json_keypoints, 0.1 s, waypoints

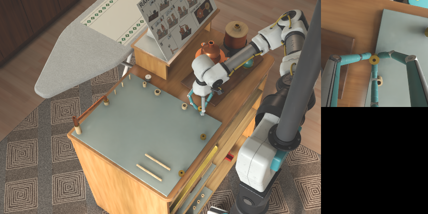R 411 -298 24, 1 0 -100, 34 94 0, 19, tips 0 -16 198, 14 8 198, -15 8 199. Base. Camera -146 678 1615, 37 -45 -81, -81 -58 -4
{"arm": {"points": [410.6, -297.9, 144.3, 404.5, -316.2, 24.2, 417.9, -279.2, 24.4], "thumb": [0.0, -15.8, 198.3], "index": [13.6, 7.8, 198.3], "middle": [-14.5, 8.5, 198.8]}, "base": [0.0, 0.0, 0.000]}

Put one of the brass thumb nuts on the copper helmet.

{"arm": {"points": [415.9, -301.6, 226.9, 411.8, -312.5, 106.8, 420.3, -289.0, 107.0], "thumb": [0.0, -3.9, 194.4], "index": [-2.3, -0.9, 192.0], "middle": [2.1, -1.0, 192.1]}, "base": [0.0, -0.2, 0.000]}
